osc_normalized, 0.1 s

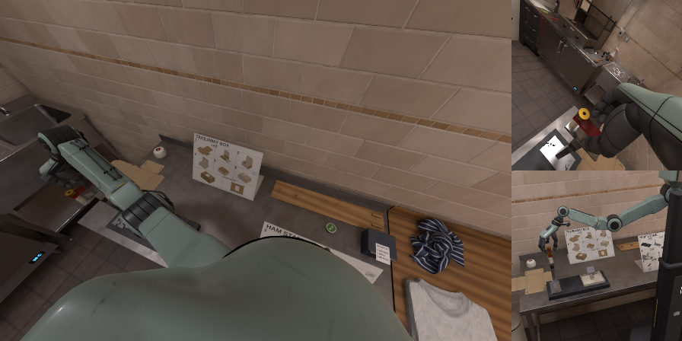R 148 801 355, -4 4 -100, -30 95 5, 39, tips 20 26 149, 31 86 150, 8 84 149, -13 49 79. Base. Head 24 53. Camera 105 28 913, 55 25 -80, 41 -91 0

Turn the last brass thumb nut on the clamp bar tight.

[-0.108, -0.041, -0.001, 0.000, 0.000, 0.000, 0.30, 0.000, 0.000, 0.000, -0.001, 0.008, 0.001, 0.000, 0.000, 0.000, 0.000, 0.000, 0.000, 0.000, 0.000, 0.000, 0.000, 0.000]
